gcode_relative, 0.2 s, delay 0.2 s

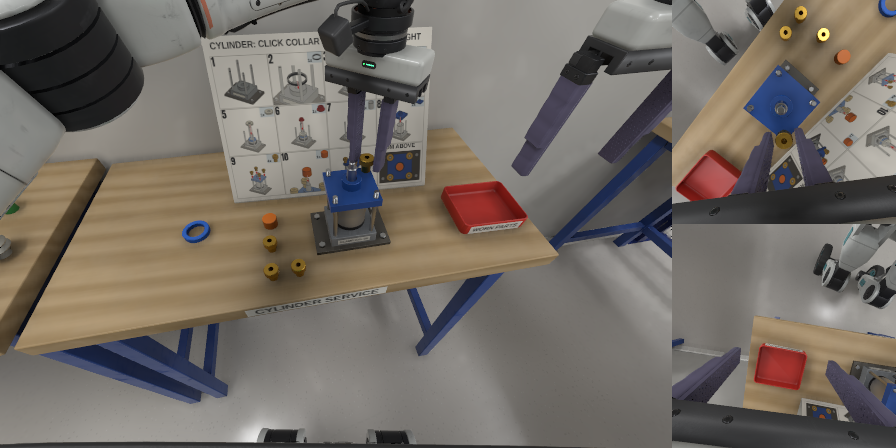R 455 -313 197, 0 0 -100, -21 98 0, 128. L 524 -48 141, -1 0 -100, 50 86 0, 33. Base. Head 0 50. Camera 147 1 424, 64 1 -77, 1 -100 0

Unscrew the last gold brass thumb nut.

T2 G91 G1 X0.1 Y0.0 Z-0.4
